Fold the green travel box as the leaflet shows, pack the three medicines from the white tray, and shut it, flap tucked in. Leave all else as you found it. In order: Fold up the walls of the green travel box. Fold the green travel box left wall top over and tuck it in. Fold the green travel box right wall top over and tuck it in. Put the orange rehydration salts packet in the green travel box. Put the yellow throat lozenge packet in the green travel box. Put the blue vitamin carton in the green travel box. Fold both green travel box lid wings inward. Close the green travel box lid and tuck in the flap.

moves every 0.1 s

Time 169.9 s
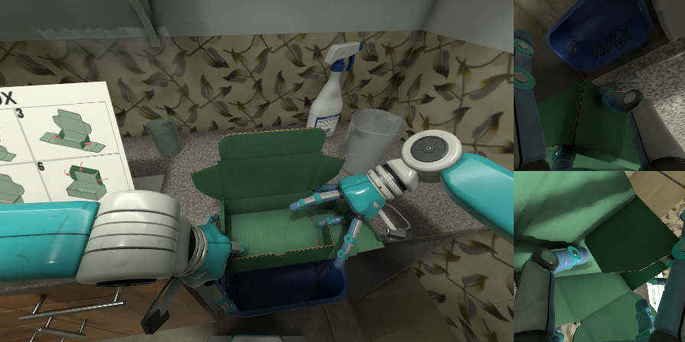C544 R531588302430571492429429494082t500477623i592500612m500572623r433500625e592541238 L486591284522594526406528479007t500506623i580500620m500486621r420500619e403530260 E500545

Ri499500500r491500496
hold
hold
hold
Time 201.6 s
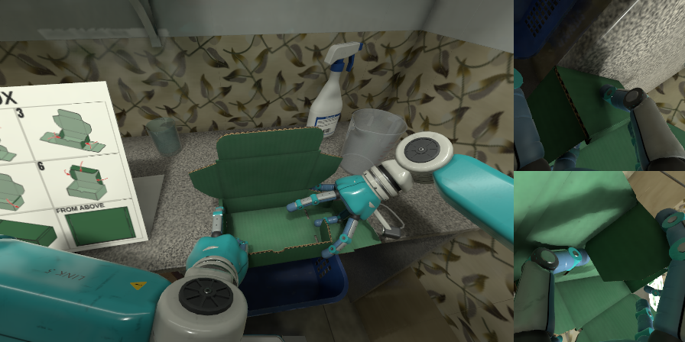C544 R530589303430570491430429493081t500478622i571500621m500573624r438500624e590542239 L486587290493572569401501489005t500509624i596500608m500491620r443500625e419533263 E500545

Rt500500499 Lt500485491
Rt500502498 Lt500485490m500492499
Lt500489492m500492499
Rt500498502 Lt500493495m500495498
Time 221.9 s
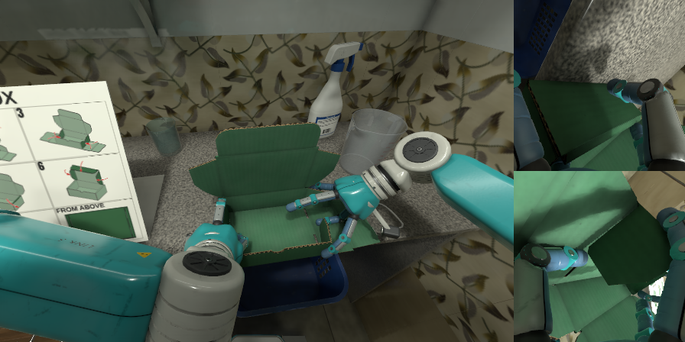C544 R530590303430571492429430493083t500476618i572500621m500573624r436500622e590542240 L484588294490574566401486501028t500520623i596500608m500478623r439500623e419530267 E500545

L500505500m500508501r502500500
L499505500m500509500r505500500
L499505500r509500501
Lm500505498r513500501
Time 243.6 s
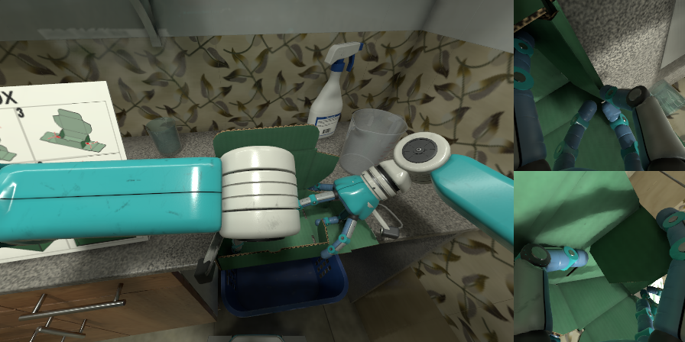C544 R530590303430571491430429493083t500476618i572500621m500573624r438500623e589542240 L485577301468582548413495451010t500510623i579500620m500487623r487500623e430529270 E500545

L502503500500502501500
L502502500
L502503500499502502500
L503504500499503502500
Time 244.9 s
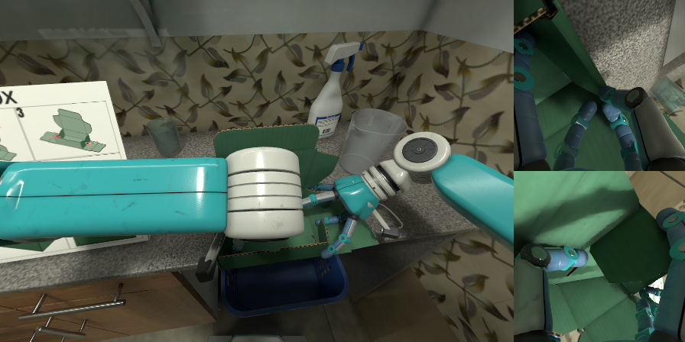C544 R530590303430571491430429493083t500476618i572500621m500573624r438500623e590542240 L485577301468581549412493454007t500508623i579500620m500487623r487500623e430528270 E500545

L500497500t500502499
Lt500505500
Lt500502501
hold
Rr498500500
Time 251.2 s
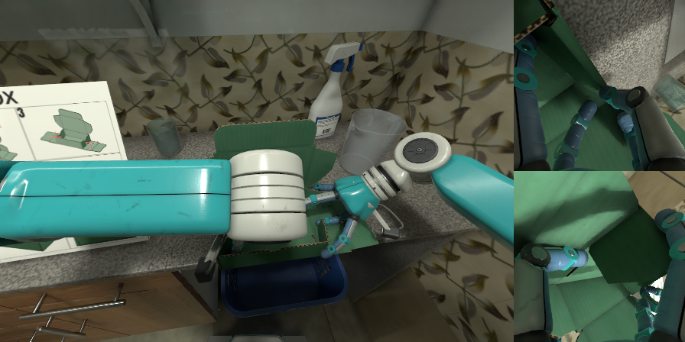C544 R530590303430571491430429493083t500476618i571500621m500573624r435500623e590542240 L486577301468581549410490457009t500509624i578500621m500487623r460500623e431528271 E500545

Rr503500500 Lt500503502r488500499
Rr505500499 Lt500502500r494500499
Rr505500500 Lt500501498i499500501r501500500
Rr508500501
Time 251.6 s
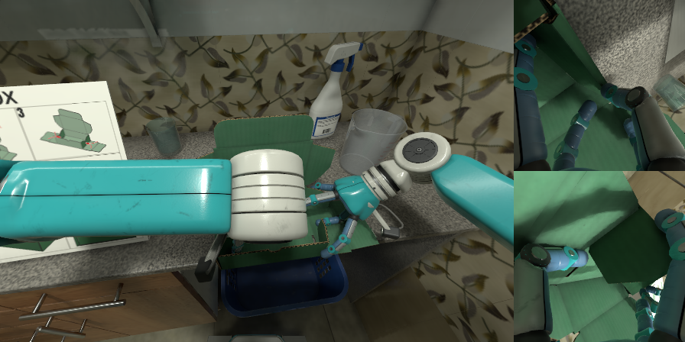C544 R530590303430571491430429493083t500477618i571500621m500573624r434500622e590542240 L486577301468581549410490457011t500511624i578500621m500487623r451500622e431528271 E500545

Rr512500502 Lt500498498r511500501
Rr515500503 Lt500497499r508500501
Lt500495499
Lt500495499r502500500
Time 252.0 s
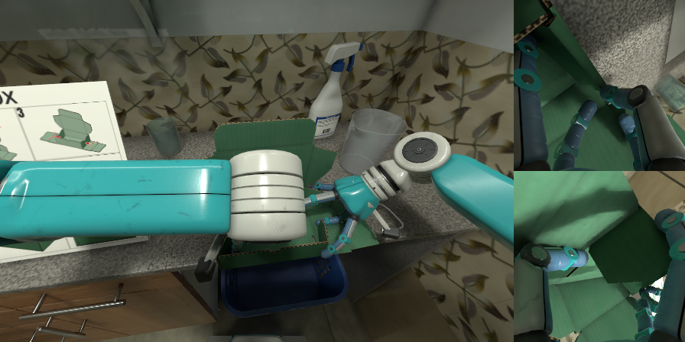C544 R530590303430571491429429494083t500477618i571500621m500573624r435500622e590542240 L486577301468581549410490457010t500510623i578500622m500487623r460500623e431528271 E500545

Rr503500501
Rr504500502
Rr506500502
Rr509500502 L501500500499503501500
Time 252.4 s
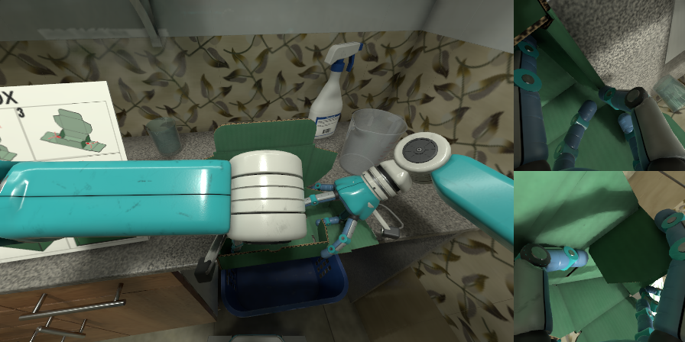C544 R530590303430571491430429493083t500476618i571500621m500573624r435500623e590542240 L486577301468581549410490457008t500508623i578500622m500487623r461500623e431528271 E500545

Rr512500502 L502500500498505502500
Rr513500502 L502500500498506503500
L502500500498506503500
L502500500497506503500
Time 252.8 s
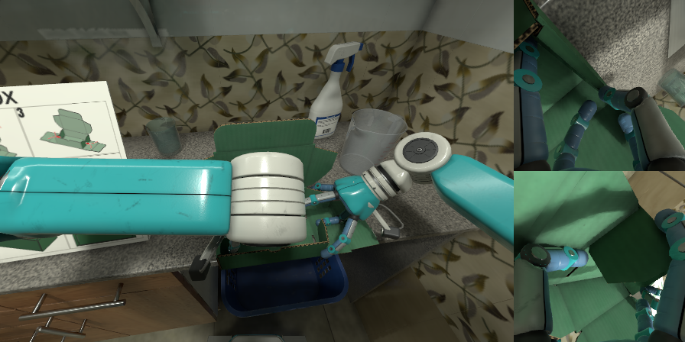C544 R530590303430571491430429494083t500476618i571500621m500573624r435500623e590542239 L486577301468581549408484465008t500508623i577500622m500487623r461500623e431527272 E500545

L502500500497506503500
L501500500497506503500
L501500500498506503500
L501500500498506503500
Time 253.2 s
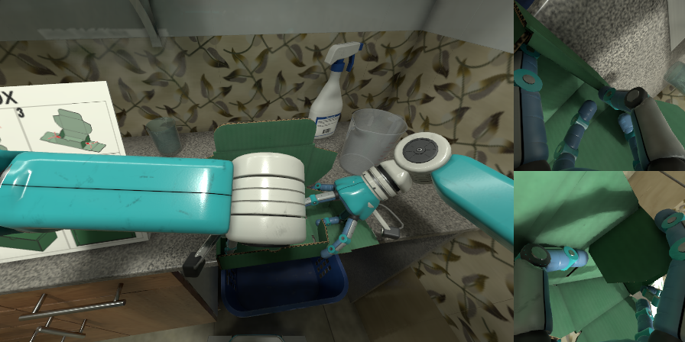C544 R530590303430571491430429494083t500476618i571500621m500573624r435500623e590542239 L486578301468581549406479473008t500508623i577500622m500487623r461500623e431526273 E500545

L501500500497506503500
L501499500498504502500
L500499500499502501500t500502500r499500500
Lt500502499
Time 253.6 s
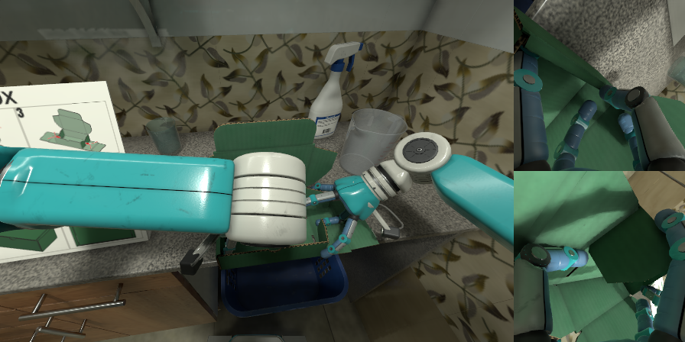C544 R530590303430571491430429494083t500477618i571500621m500573624r435500623e589542239 L487578301468581549405477477009t500510623i577500622m500487623r461500623e431525274 E500545

Lt500503499
hold
Lt500500501r499500500
L498500501r498500500
L498501501t500498500
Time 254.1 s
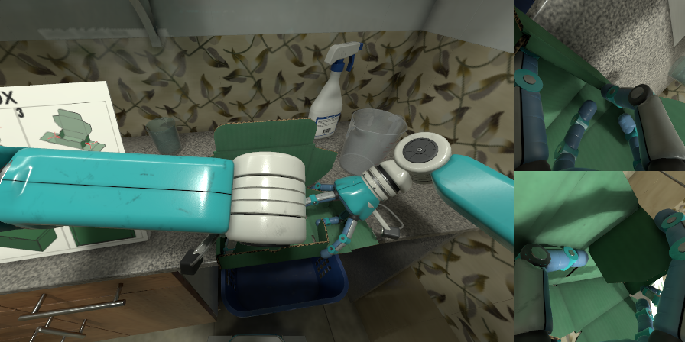C544 R530590303430571491430429494083t500477618i571500621m500573624r435500623e589542239 L487578301469582549405477478011t500511623i576500622m500487623r460500623e431525274 E500545

L498502501
L499503501t500498499
L499505501t500497499
Rr504500500 L499506501t500495499r501500500
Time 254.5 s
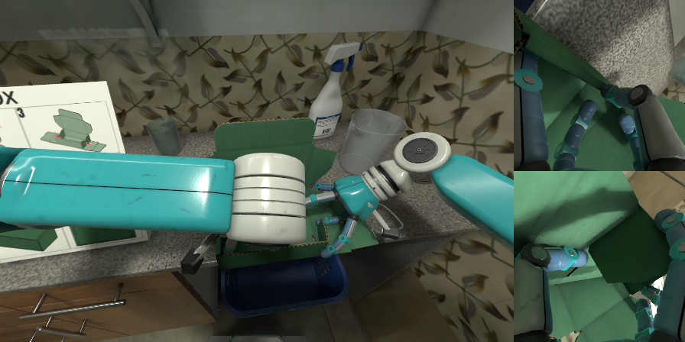C544 R530590303430571491430429494083t500476618i571500621m500573624r435500623e590542240 L487578301468581549405477477011t500511623i577500622m500487623r460500623e431525274 E500545

Rr505500501 L499508502499502501500t500494499
Rr508500501 L499509502
Rr511500502 L498511502t500498499
Rr513500502 L498510502t500496498
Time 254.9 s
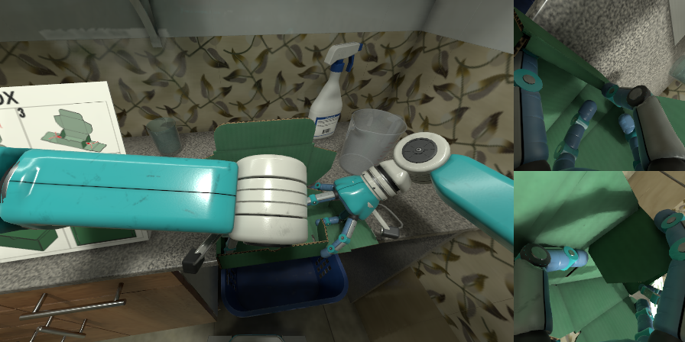C544 R530590303430571491430429493083t500476618i570500621m500573624r434500622e589542240 L487579301468581549406475478012t500512624i577500622m500487623r460500623e432525274 E500545

Rr515500502 Lt500494496
Lt500491496
L498509502t500489495
Lt500486495r499500500
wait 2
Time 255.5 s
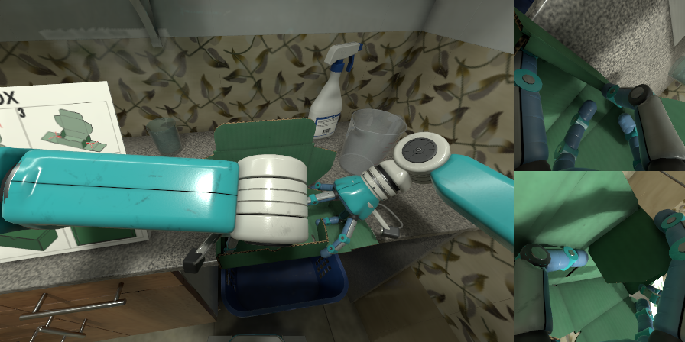C544 R530590303430571491430429493083t500476618i570500621m500573624r435500622e589542240 L487579301467581549406475478012t500512624i577500622m500487623r461500623e432525274 E500545

L499510502t500497499
L499511503499502500500t500496499
L499512503t500494498
L499513503t500492497
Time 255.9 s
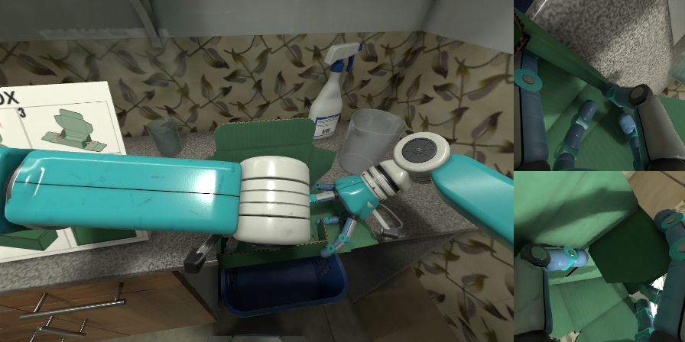C544 R530590303430571491430429493083t500476618i570500621m500573624r435500622e589542240 L487579301467581549406474478013t500513624i577500622m500487623r460500623e433525274 E500545

L499514503t500489496
L499515504t500487495
hold
Rr503500501
Rt500495504r505500502
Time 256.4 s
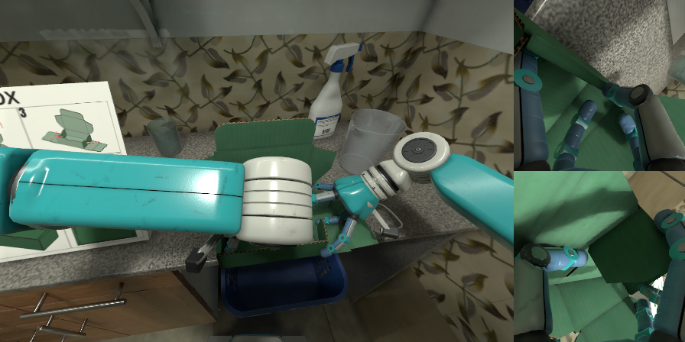C544 R530590303430571491430429493083t500476618i570500621m500573624r434500622e589542241 L487579302466580549406474478013t500513624i577500622m500487623r460500623e433525274 E500545

Rr508500502
Rr511500503
Rt500495503r515500502
Rt500495503i488500502r516500502
L498514503499501497500
L498512503499500497500
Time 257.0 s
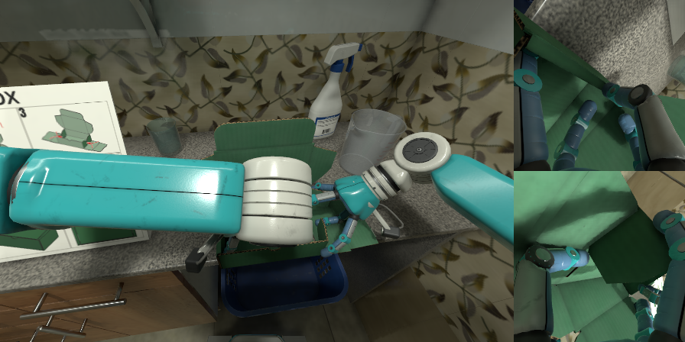C544 R530590303430571491429429493082t500478620i569500621m500573624r434500623e590542240 L487579302466580549406474478013t500513624i577500622m500487623r460500623e433525274 E500545

L499511503500500497500
L499509502500500497500
L499508502
L500507502500500497500
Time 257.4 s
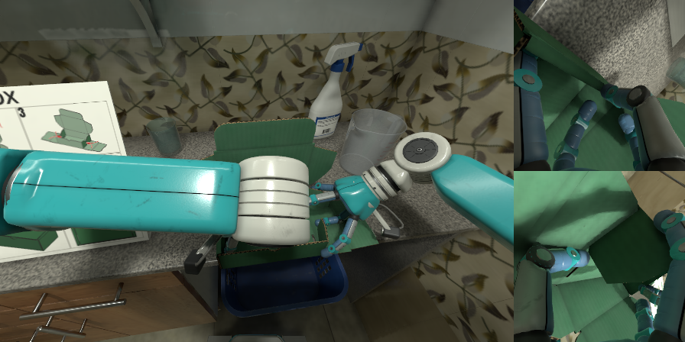C544 R530590303430571491429429494081t500478620i570500621m500573624r434500623e590542240 L487579301466581549406475476011t500511624i577500622m500487623r460500623e433526274 E500545

L500505501500499497500
L500504501
L501504501t500500499
hold
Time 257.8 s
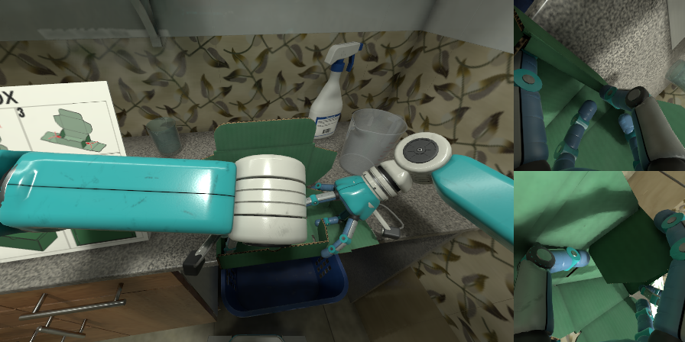C544 R530590303430571491430429494081t500478620i570500621m500573624r435500623e590542240 L486578301467581549406477474010t500510623i577500622m500487623r460500623e432526273 E500545

hold
Lt500499499
Lt500498499
Lt500496499
hold
L500504501
L500506501t500498500
L500507502t500497500
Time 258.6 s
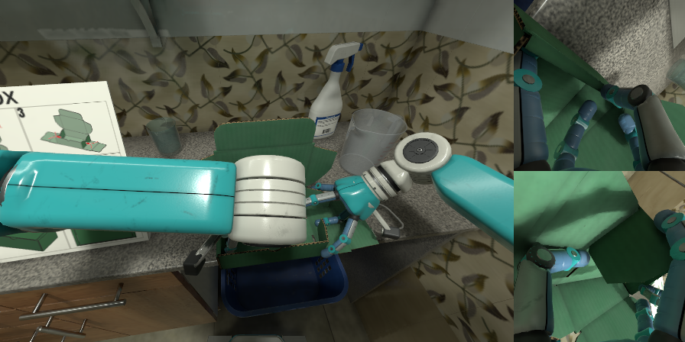C544 R530590303430571491430429494081t500478620i570500621m500573624r435500623e590542240 L486579301468581549406477475011t500511623i577500622m500487623r460500623e432526273 E500545

L500508502t500496500
L500510502t500495500
L500511503t500493499
Lt500492498i499500501
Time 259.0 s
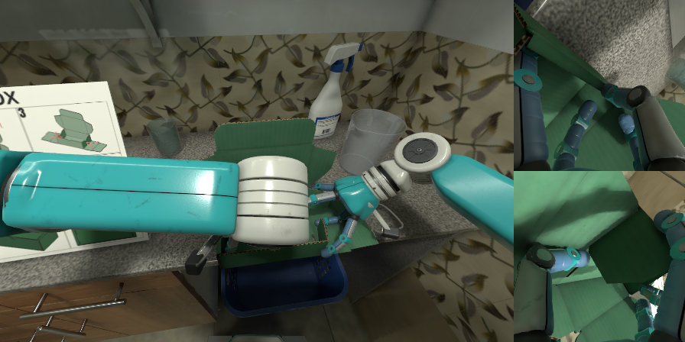C544 R530590303430571491430429493081t500478620i570500621m500573624r435500623e590542240 L487579302467581549406477475011t500511624i577500622m500487623r460500623e432526274 E500545

L499512503t500491497
Lt500490495
Lt500490494
Lt500490493
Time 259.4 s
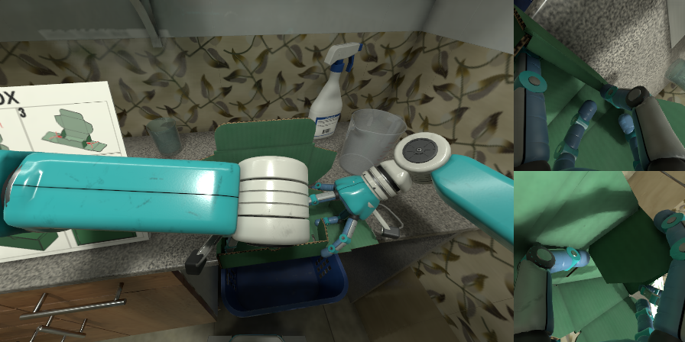C544 R530590303430571491430429493081t500478620i570500621m500573624r435500623e590542240 L486579302466580549406476474010t500510624i577500622m500487623r460500623e433526274 E500545

Lt500490493
hold
Lt500489496
hold
hold
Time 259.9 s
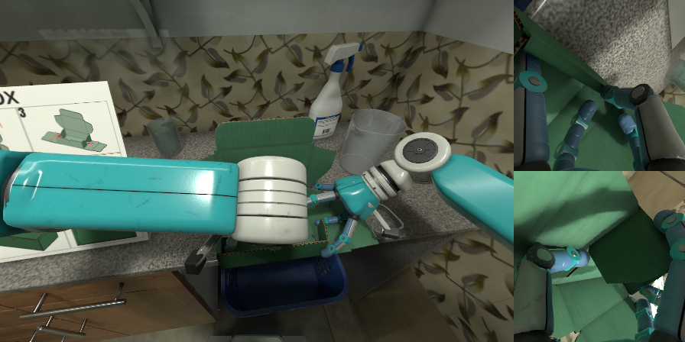C544 R530590303430571491430429493081t500478620i570500621m500573624r435500623e590542240 L486579302466581549406477474010t500511622i577500622m500487623r460500623e432526274 E500545

L501511502499502499500t500499502
hold
Lt500498502
L499511502498501499500t500495501
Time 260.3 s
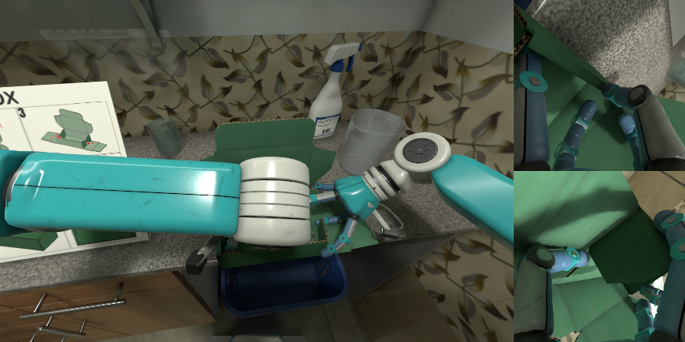C544 R530590303430571491430429493081t500478620i570500621m500573624r435500623e589542240 L487579302467580549406476475012t500512624i577500622m500487623r460500623e433526274 E500545

L498512502498502499500t500493499
Lt500491497
Lt500490494
L498512503498501499500t500489491
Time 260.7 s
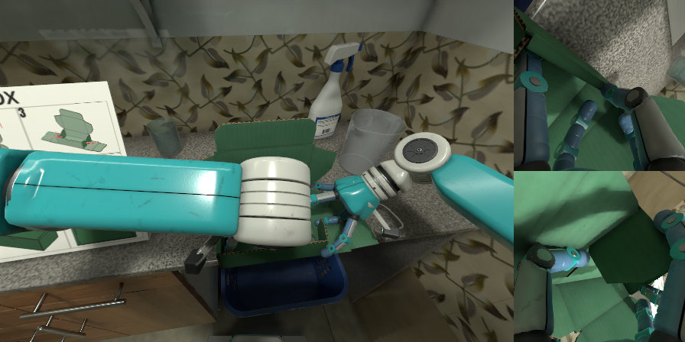C544 R530590303430571491430429493081t500478620i570500621m500573624r435500623e590542240 L487578301466580549406475477011t500511625i577500623m500487623r460500623e433526274 E500545

L498512503498502499500t500489489
Lt500488489
Lt500486490
hold
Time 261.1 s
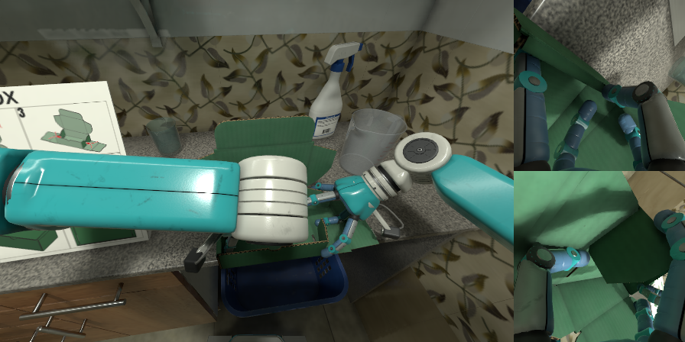C544 R530590303430571491430429494081t500478620i570500621m500573624r435500623e590542240 L487579302467581549406475477013t500513621i578500622m500487623r460500623e432526274 E500545

hold
L499506500500501499500
L499503499
L500501499500501499500
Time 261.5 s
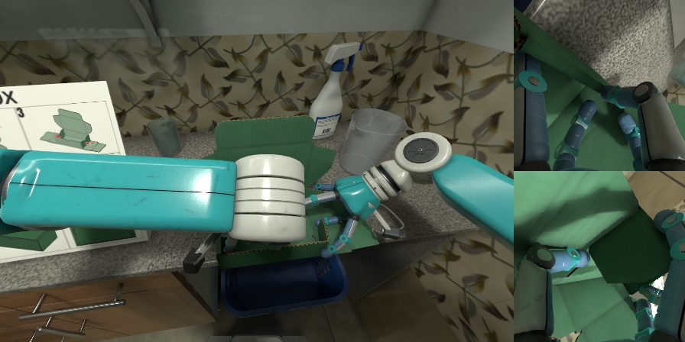C544 R530590303430571491430429494081t500479620i570500621m500573624r435500623e590542239 L486579301467581548406476476011t500512620i578500622m500487623r461500623e432526273 E500545

L500498498500500499500
L501495498501500499500t500498503
L501494498501500500500t500494502
L501496499t500490500r498500500
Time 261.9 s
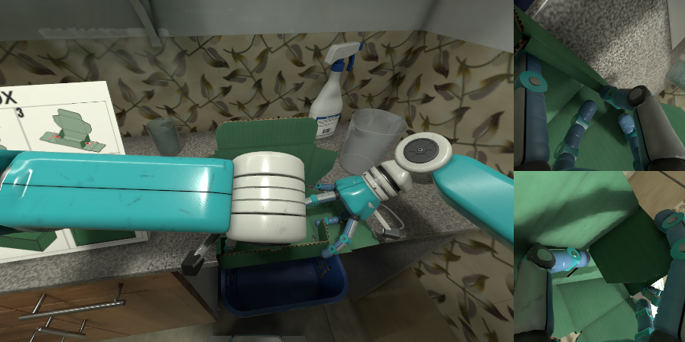C544 R530590303430571491430429494081t500479620i570500621m500573624r435500623e590542239 L486578301468581548406478474009t500509623i577500622m500487623r461500623e431526273 E500545

Lt500492500
Lt500494500r499500500
L501499500t500496498
Lt500499496r509500500
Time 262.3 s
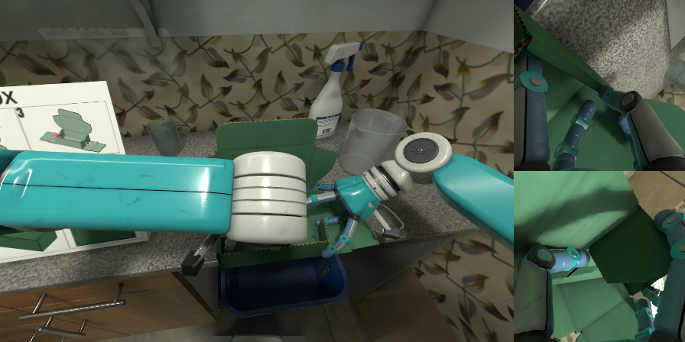C544 R530590303430571491430429494081t500479620i570500621m500573624r435500623e590542239 L486577301468581549406478474008t500508626i577500623m500487623r460500623e431526273 E500545

Lt500505496r508500502
Lt500507496r508500502
Lt500506495r509500501
Lt500501500r511500500
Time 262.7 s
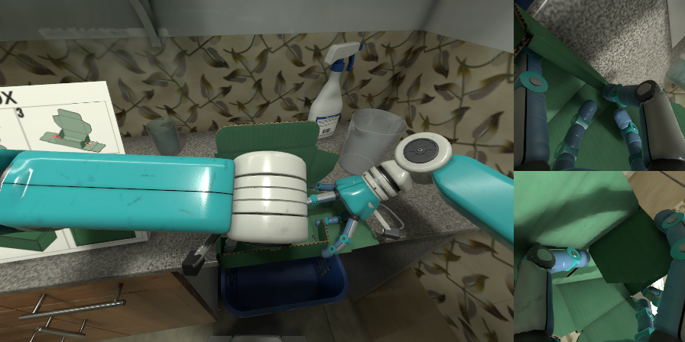C544 R530590303430571491430429494081t500479620i570500621m500573624r436500623e590542239 L487577301468581549406478475014t500514620i577500623m500487623r470500625e431526273 E500545

Lt500497502r512500499
Lt500496503r512500498
Lt500497502
Lr505500499
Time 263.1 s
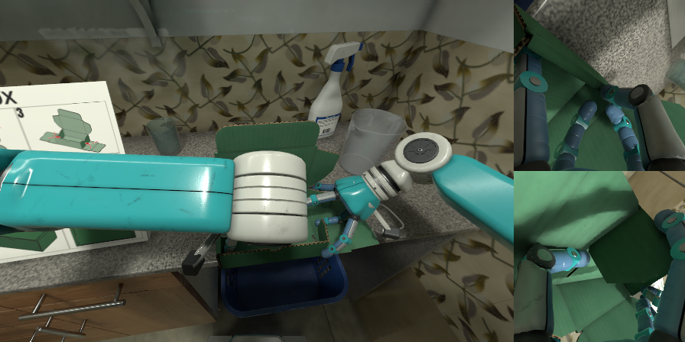C544 R530590303430571491430429494081t500479620i570500621m500573624r436500623e590542239 L486577301468581549406478475011t500511623i577500623m500487623r482500623e431526273 E500545

Li499500501
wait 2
Rt500495504r505500501
Rt500497504r508500501
Rt500498504r511500501
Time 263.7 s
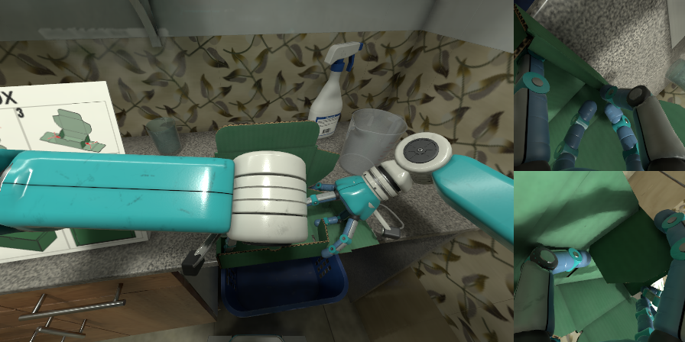C544 R530590303430571491430429494080t500480621i570500621m500573624r435500622e590542239 L486577301468581549406478475010t500510623i575500623m500487623r483500623e431526273 E500545

Rt500497504r514500502 Li499500500
Rr516500502
Rt500495503r519500503
Li499500500
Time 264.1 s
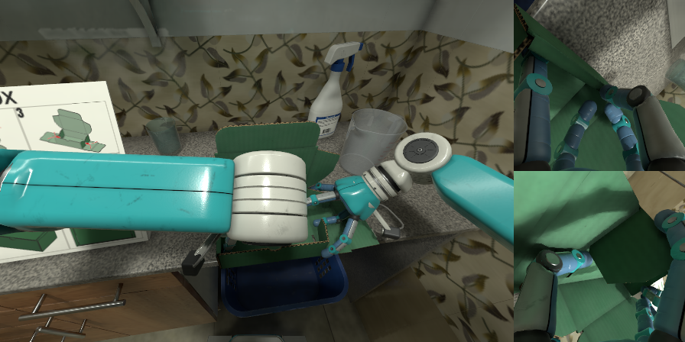C544 R530590303430571491430429494078t500482623i570500621m500573624r436500623e590542239 L486577301468581548406478475010t500510623i573500624m500487623r483500623e431526273 E500545

hold
Li499500500
hold
Li499500500
hold
Rr501500500 Li499500500
hold
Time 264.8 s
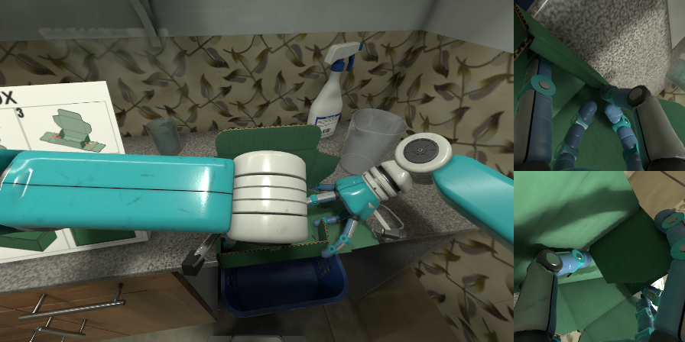C544 R530590303430570491430429494078t500482623i570500621m500573624r437500623e590542239 L486577301468581548406478475010t500510623i569500626m500487623r483500623e431526273 E500545

Rr501500501 Li499500500
Rr504500502
Rr506500502 Li499500500
Rr510500503
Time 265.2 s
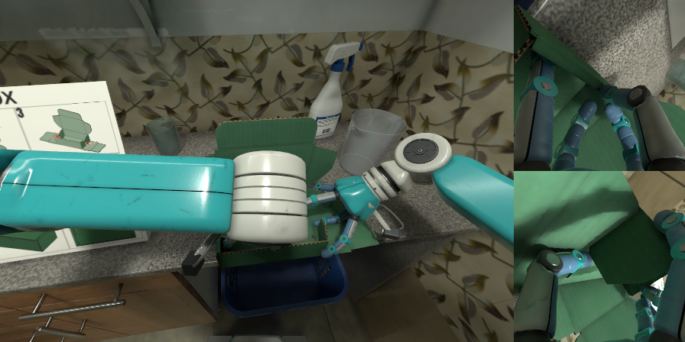C544 R530590303430570491430429494077t500482623i570500621m500573624r433500623e590542239 L486577301468581548406478475010t500510623i566500627m500487623r483500623e431526273 E500545

hold
hold
Li501500500
hold
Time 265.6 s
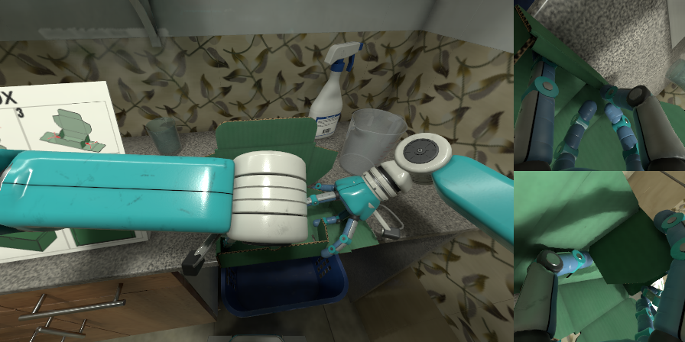C544 R530590303430570491430429494077t500482623i570500621m500573624r434500623e590542239 L486577301468581548406478475010t500510623i565500628m500487623r483500623e431526273 E500545

hold
Rr506500500
hold
hold
Rr509500501
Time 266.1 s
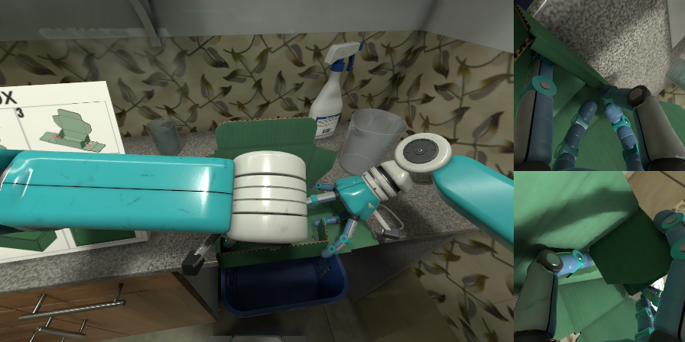C544 R530590303430570491430429494077t500482623i570500621m500573624r434500622e590542239 L486577301468581549406478475010t500510623i566500627m500487623r483500623e431526273 E500545

Rr512500502
Rr516500502
hold
hold
hold
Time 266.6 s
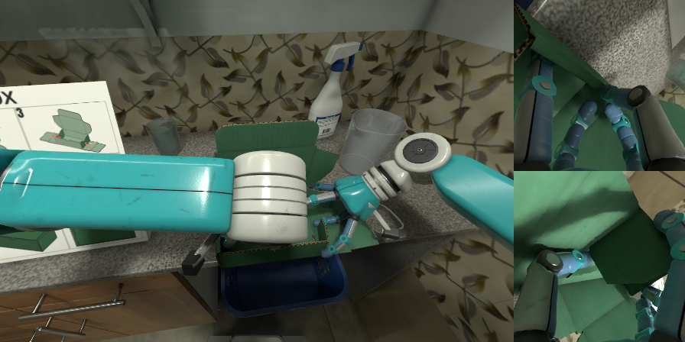C544 R530590303430571491430429494077t500482623i570500621m500573624r435500622e589542239 L486577301468581549406478475010t500510623i566500627m500487623r483500623e431526273 E500545

L499499500500500500500
L499500501
L499501501500500500500
L499502501
L500503501
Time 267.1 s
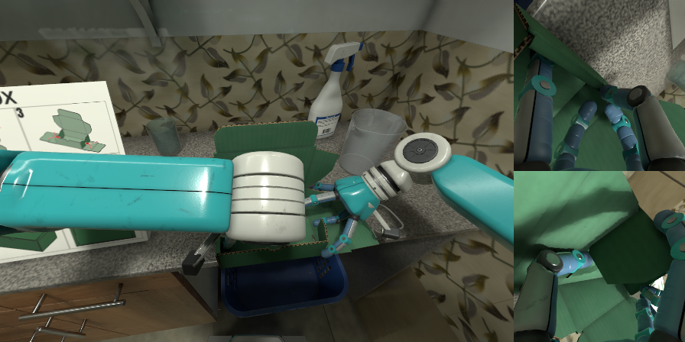C544 R530590303430571491430429494077t500482623i570500621m500573624r435500622e590542239 L486578301468581548406478474010t500510623i567500627m500487623r483500623e431526273 E500545

L500504501
L500504501t500499500
L500505501500501500500t500498500
L500507501t500497499e500498502
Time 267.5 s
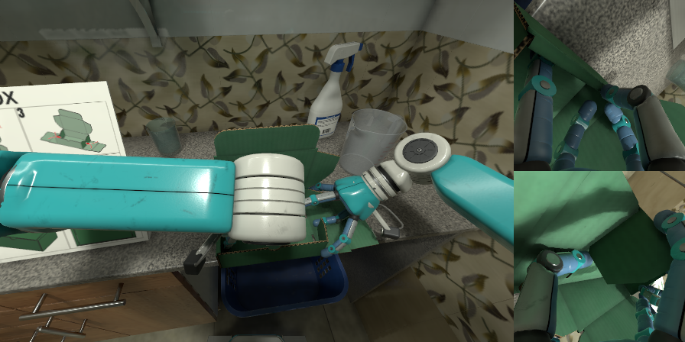C544 R530590303430571491430429494077t500482623i570500621m500573624r436500622e590542240 L486579301468581549406478474011t500511623i567500627m500487623r483500623e431526273 E500545

L500508501499502500500t500496499e500499501
L500510502t500495499e500501499
L500511502499501500500
hold
